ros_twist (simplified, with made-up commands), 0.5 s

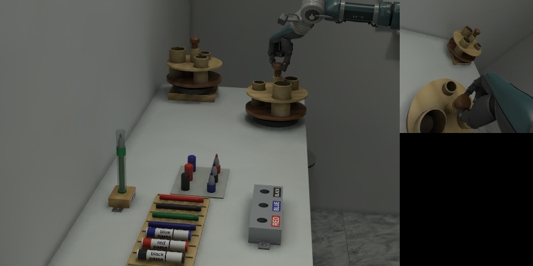R 507 -615 179, 1 -1 -100, 71 -71 1, 15, tips 15 27 125, 16 69 126, 6 45 70, -10 42 62, -21 40 56. Base. Camera 496 1391 723, 12 -92 -36, -99 -13 2

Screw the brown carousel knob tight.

twist: {linear: {x: 0.000, y: 0.000, z: 0.000}, angular: {x: 0.00, y: 0.00, z: 0.00}}
gripper: {position: 0.021}
thumb: {thumb_x: -0.028, thumb_y: -0.047, thumb_z: 0.014}
index: {index_x: 0.010, index_y: 0.048, index_z: 0.011}
middle: {middle_x: 0.000, middle_y: 0.000, middle_z: 0.000}
ring: {ring_x: 0.000, ring_y: 0.000, ring_z: 0.000}
little: {little_x: 0.000, little_y: 0.000, little_z: 0.000}
cmd_vel: {linear: {x: 0.000, y: 0.000}, angular: {z: 0.000}}
